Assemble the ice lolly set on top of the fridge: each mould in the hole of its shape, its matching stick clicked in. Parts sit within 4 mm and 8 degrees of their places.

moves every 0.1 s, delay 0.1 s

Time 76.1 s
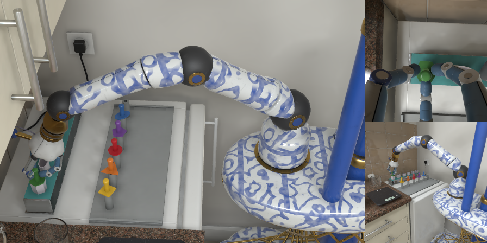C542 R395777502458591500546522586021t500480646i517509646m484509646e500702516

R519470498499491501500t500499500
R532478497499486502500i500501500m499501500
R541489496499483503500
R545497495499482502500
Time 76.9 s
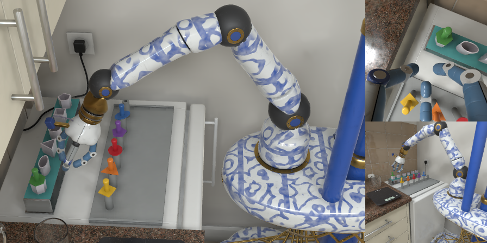C542 R421766499456588482509525596026t500479646i518510647m482510646e523679527

R544506495499482501500
R535510496499483501500e516493518
R525512498499485501500e507497516
R512508500499491500500
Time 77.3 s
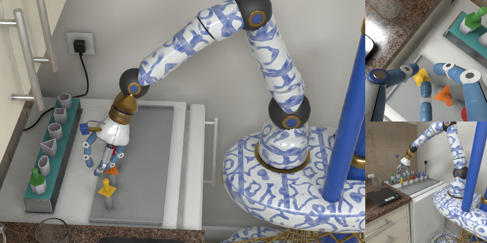C542 R439769496459586470483525595026t500479646i518510647m482510646e533674534

R504503499499496500500
hold
hold
R499507501
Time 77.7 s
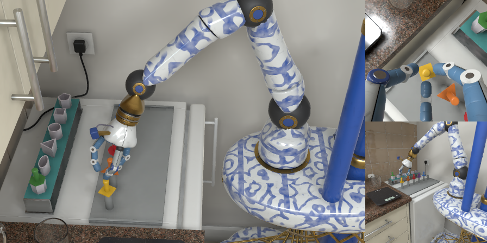C542 R443771496461586466475526593026t500479646i518510647m482510646e534674536

R499515501
R499522500
R500524500
R501521500
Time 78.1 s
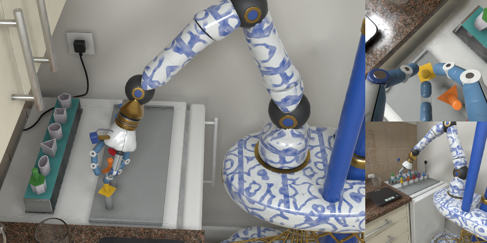C542 R442776496461586466475526593026t500479646i518510647m482510646e530675537

R501515500
R500507500
R500502501
hold
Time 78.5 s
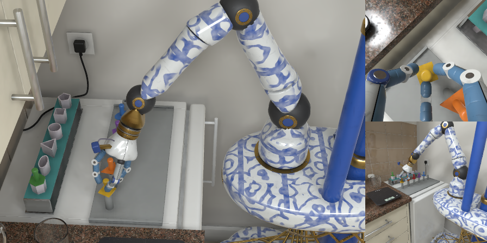C542 R442783496461586466475526593026t500479646i518510647m482510646e526677538

hold
Rt500502500i498499500m502499500
Rt500505500i496497500m504498500
hold
Rt500505500i496497500m504498500
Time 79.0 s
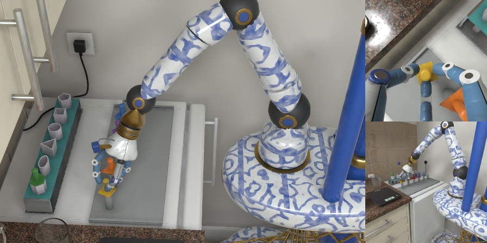C542 R442783496461586466475526593022t500481646i517510647m483510646e526677538

Rt500505500i495498500m504498500
Rt500505500i495498500m504498500
Rt500501500i499499500m501500500
Rt500504498i494496496m505497497
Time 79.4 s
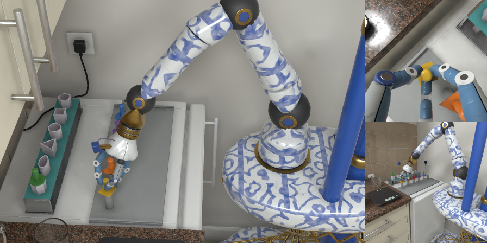C542 R443783496461586466475526593013t500486647i513507647m487508647e526677538

Rt500508495i489493493m510494494
Rt500511494i486492491m513492492
R500498500
R500490499
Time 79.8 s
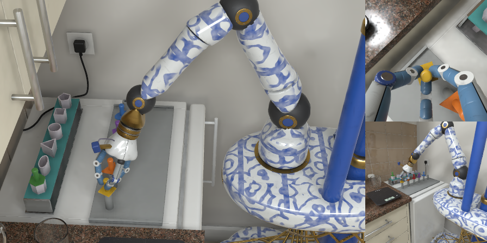C542 R443783496461586466475526593011t500487646i511506646m488507646e526677538

R499479499500501500500
R499464501500502500500i488493493
R497455505500504500500
R490461519500510499500
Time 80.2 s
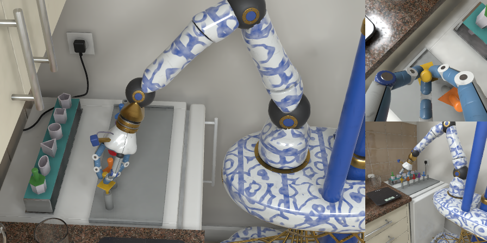C542 R442777496461586467476526594011t500487646i511506646m488507646e531675536

R481473534500516499500
R477484543500519498500
R476490546500520498500
R476494547501520499500
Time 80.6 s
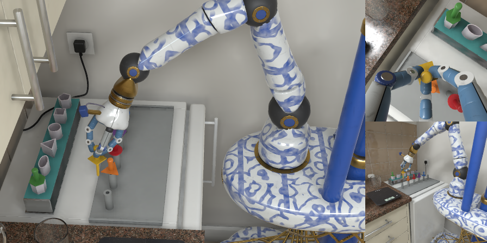C542 R437763506457586473492526596010t500487646i511507646m488507646e536673535

R476496547501520499500
R476497547501520499500
R475498547501521499500i489491493
R475499547501521499500
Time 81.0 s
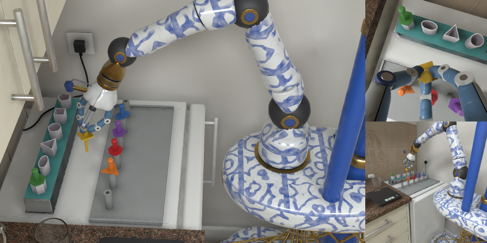C542 R426760529454588488524526594010t500487646i511507646m488507646e530675537

R475500547501520499500
R475500547501520499500
R475500547501520499500
R475500547501520499500
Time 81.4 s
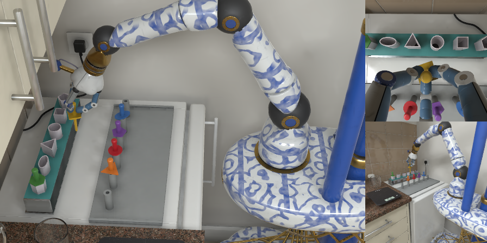C542 R415760549454589502551525582010t500487646i511506646m488507646e521680537

R476500545501519499500
R482500533501516499500e478518506
R489500520501512500500
R495499509501507500500
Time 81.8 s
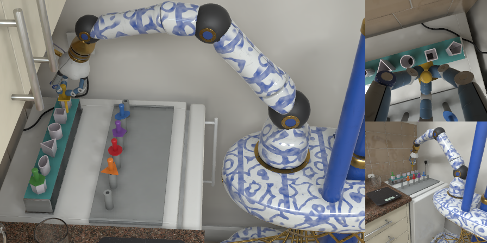C542 R406760567459590514572522566010t500487646i511506646m488507646e510688540

hold
hold
hold
R492504504500499500500
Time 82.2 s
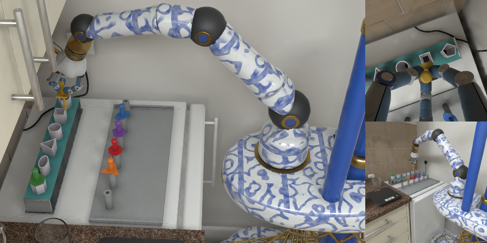C542 R404760569460590517576522562010t500487646i511506646m488507646e508690540

R484509507500498500500
R484519507
R490526504500499500500
R495531502
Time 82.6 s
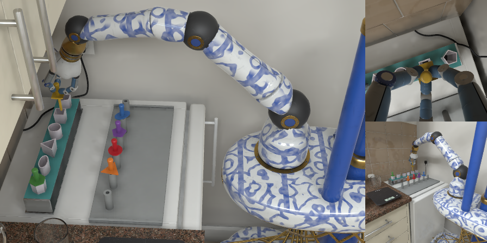C542 R400764571460590516575522563010t500487646i511506646m488507646e503695542

R498531501
R500524500
R501515500
R501510500
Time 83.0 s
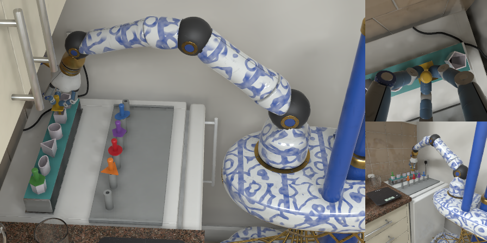C542 R398776572460590516574522563010t500487646i511506646m488507646e500699542

R500508500
R500508500
R500508500
hold
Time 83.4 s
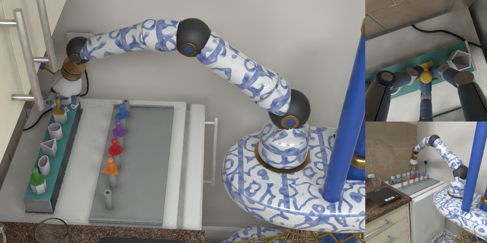C542 R398780572460590516574522563010t500487646i511506646m488507646e499700542

R500506500
Rm512495494
hold
R500504500t500507496i491494495m509496495
R500502500t500502499i497498499m503498499
R500499500t500499500i501500500m499500500
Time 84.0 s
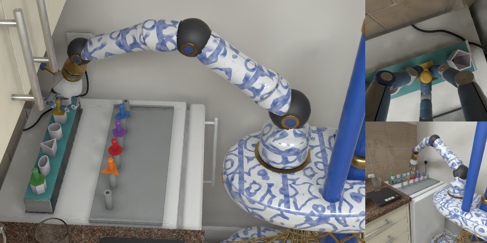C542 R399780572459590516574522563010t500487646i512506646m489506645e499700542

R500498500t500499500i501501500m499501500
R499498500t500499500i501501500m499501500
R500497500t500498500i502501500m498501500
R500495500t500495500i505502500m496502500
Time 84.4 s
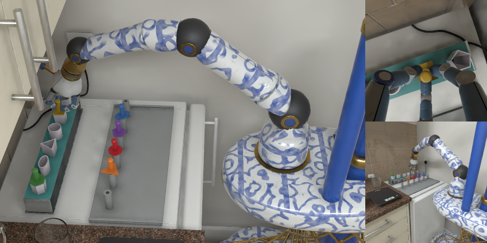C542 R398780572460590516574522563015t500485646i514507646m487508646e499700542

R500485500i504503500m495503500
R502475500m497502500
R515470499500502500500t500498500m498501501
R530472498501506501500i501501500
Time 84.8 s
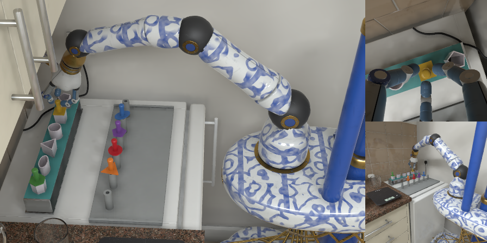C542 R399774572460590516574522563024t500480646i517510646m482510646e501698542

R544481498501508502500
R552492499501509502500
R556499499501510501500
R557502498502510501500
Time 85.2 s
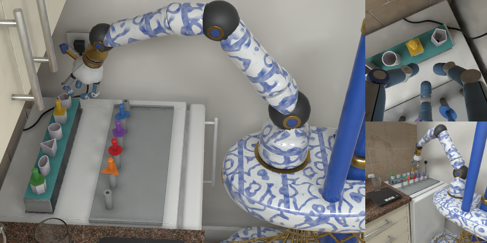C542 R415766571459589521579524556026t500479646i518510646m482510647e515684537

R557504498502510501500
R554507498501509501500
R544511499501509501500
R532513499501508500500
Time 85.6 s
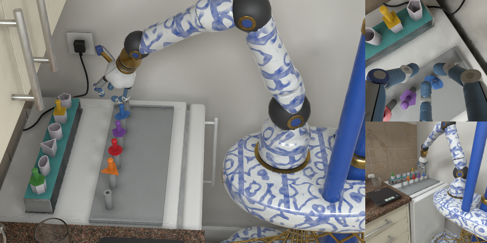C542 R440768571459586529586526544026t500479646i518511646m482510647e532674531

R517510499501505500500
R506504500
hold
hold
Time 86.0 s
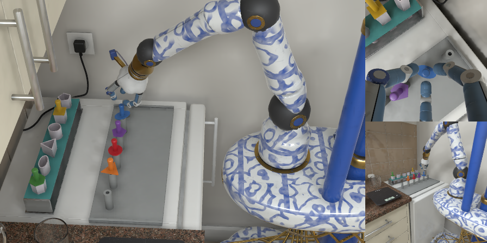C542 R447771571460586532588526539026t500479646i518511646m482510647e537673530

R500507500
R499514499
R499521499
R500524500e483508491
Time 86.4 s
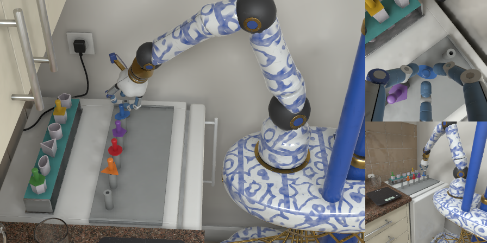C542 R446775571460586532588526539026t500479646i518511646m482510647e535673529

R500521500e485508490
R500514500e489506493
R500507500500500500500e495503497
hold
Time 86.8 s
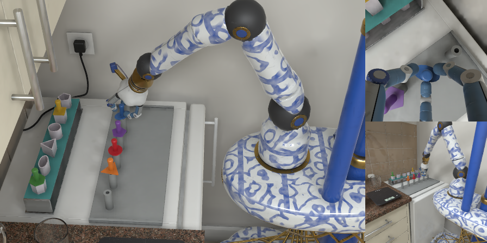C542 R446782571460586532588526539026t500479646i518511646m482510647e529676526

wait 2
Rt500504500i496498500m505498500
hold
Rt500504500i496498500m505497500
Rt500504500i496498500m505497500
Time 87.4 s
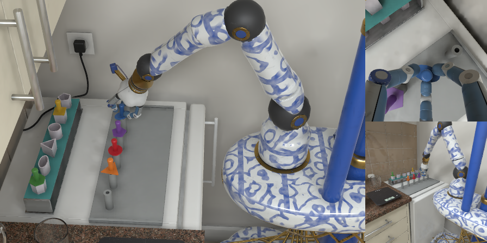C542 R446783571461586532588526539022t500481646i517510647m484509647e529677525

Rt500504500i496498500m505497500
Rt500504500i496497500m505497499
Rt500502499i496498498m504497497
Rt500506496i491495494m509495494
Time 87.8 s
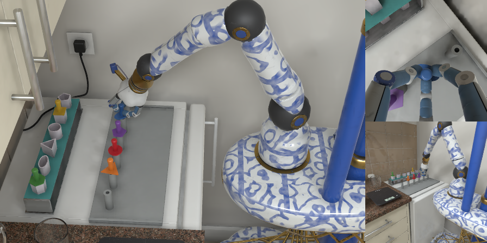C542 R446783571461586532588526539013t500485647i513508648m488507648e529676525

Rt500510494i486492491m514492491
hold
R500495501t500509496i488493493
R500486501
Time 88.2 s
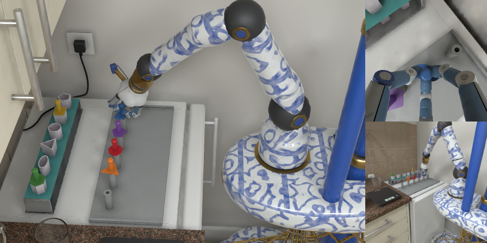C542 R446783570461586532588526539011t500486645i512507646m489506646e529677525

R500473500e516493499
R499459499500499500500e523490501
R493458492500494499500
R481466481500487499500
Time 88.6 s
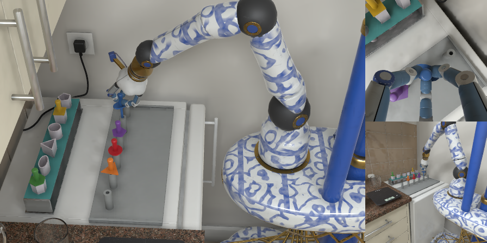C542 R446770570460586531588526540011t500486646i512507646m489506646e535674526

R471478471500482499500
R467486466500480498500m511494493
R467492464499480498500
R466495463499480499500
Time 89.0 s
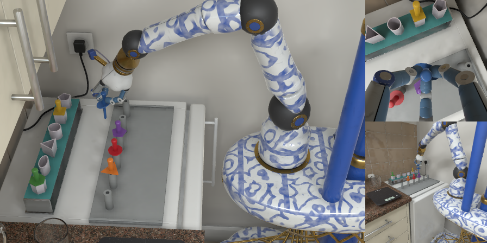C542 R435761558456587521575523561010t500486646i512507646m490506646e536673527

R466497463499480499500
R466498463499480499500
R465499463499480499500
R465499463499480499500
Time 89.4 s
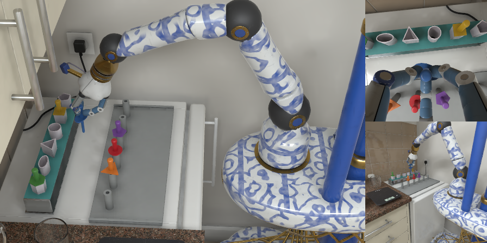C542 R420760541455589508556522580010t500486646i512507646m490506646e527677527

R465500463498479499500
R465500463498479499500
R470500469499482499500
R480500479499486499500
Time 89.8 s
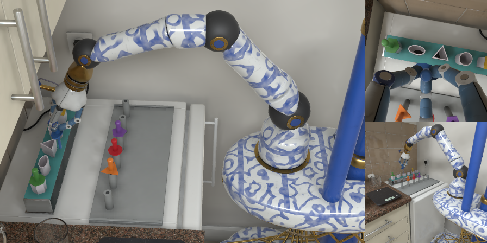C542 R408760528457590495534521592010t500486646i512507646m490506646e514685527

R489500489499491500500
Rt500507496i491493494m509495495
Rt500506497i493494496m507496497
hold
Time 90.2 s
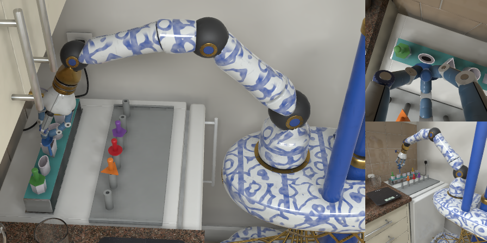C542 R402760521459590489521522595010t500486645i512507646m490506646e508690527

hold
R492504498500501500500
R485509496499503500500
R485519496
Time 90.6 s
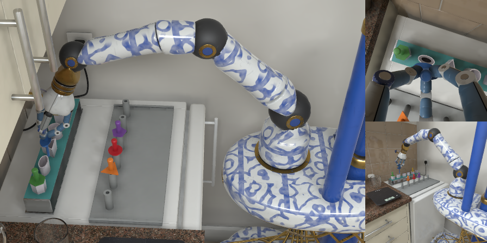C542 R400761521459590489522522595011t500486646i512507646m490506646e507691527

R490526498500502501500
R495530499
R498531499
R500525500
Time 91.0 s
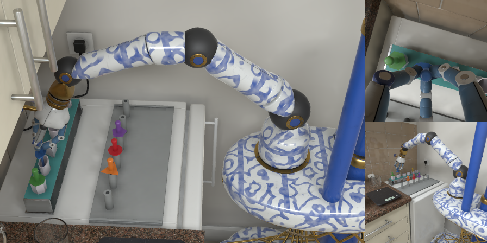C542 R396772520458590490524522594011t500486646i512507646m490506646e502696526

R501516501
R501509501
R501508500
R500508500
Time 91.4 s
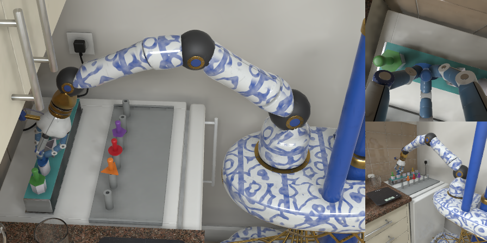C542 R396778520458590490524522594011t500486646i512507646m490506646e501698526

R500511500500500499500t500507497i490494495m508496496
Rt500509496i489494494m509495495
Rt500510495i487494493m510494494
hold
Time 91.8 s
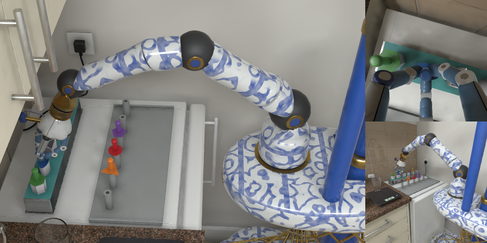C542 R396780520458590489524523594010t500486646i513505646m491505646e500698526

hold
R500502500t500505498i493497497m505497498
R500499500t500500501i500499500m500500501
R499499500t500499500i501500500m499500500
R499498500t500499500i501501500m499501500
R500498500t500498499i501501499m498501499
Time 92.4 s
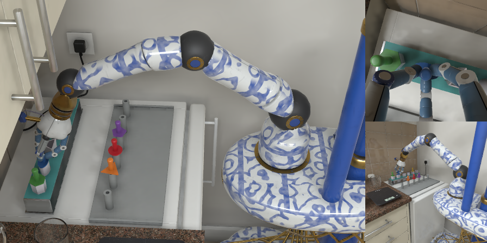C542 R396780520458590489524522594012t500484646i514506646m490505646e500698526

R500495500t500497499i502501499m498501499
R500485500t500496500i503501500m497502500
R503475500t500498500
R515470498500500501500i501501500m495503500
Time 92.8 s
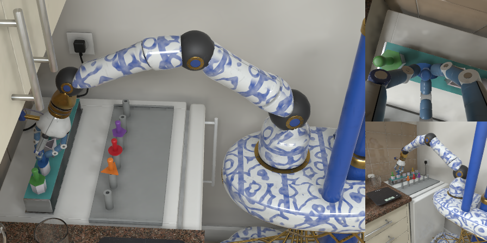C542 R396777520458590490524522594018t500481646i516508646m488507645e501698526

R529471496i501502500m496503500
R543481495499499502500t500499501m496502501
R551492494499499502500i501502501
R555499494500500502500
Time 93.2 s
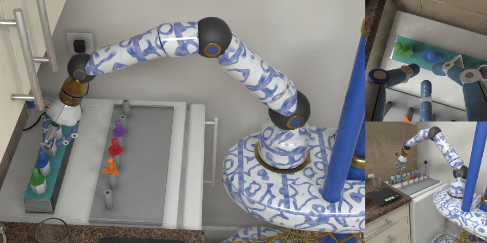C542 R404767519456589489524523594023t500480646i518509646m484509646e512686526

R555501493500500502500
R555504493500499501500
R553506494500499501500
R544510495500499501500
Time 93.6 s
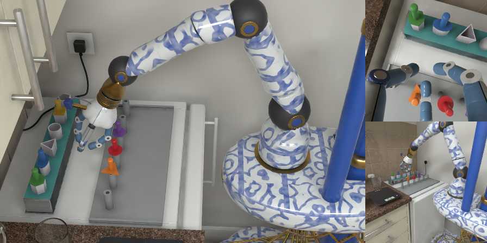C542 R430767516452587488522525594026t500479647i519511647m482510647e532675527

R532513496
R517510498500500500500
hold
hold
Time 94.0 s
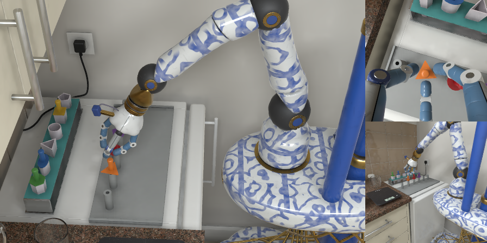C542 R444771515450586488521525594026t500479647i519511647m482510647e542671529

hold
R500507500
R500515500
R500522500
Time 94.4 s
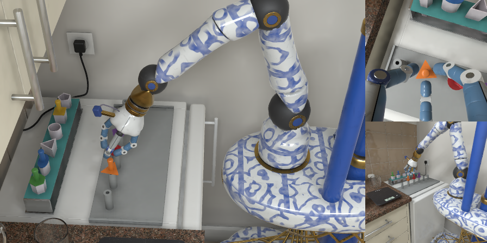C542 R444772515451586488521525594026t500479647i519511647m482510647e541671529

R500524500
R501520500
R501514501
R500507500
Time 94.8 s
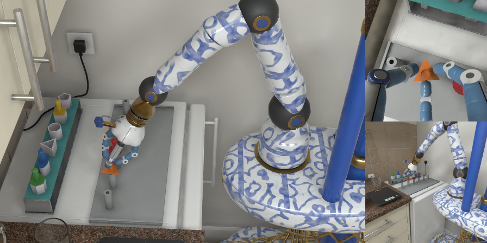C542 R444781515451586488521525594026t500479647i519511647m482510647e536673528

hold
hold
hold
Rt500503500i497499500m503499500
Rt500505500i495498500m505498500
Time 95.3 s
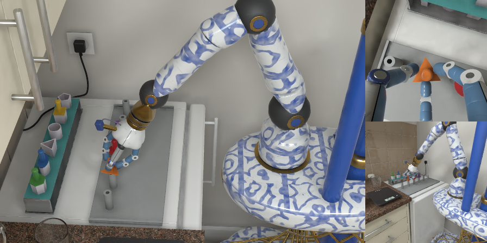C542 R444783514451586488521525594026t500479647i519511647m482510647e534674529

Rt500505500i495497500
Rt500505500i495497500m505497500
Rt500505500i495497500m504497500
Rt500505500i495497500m502498500
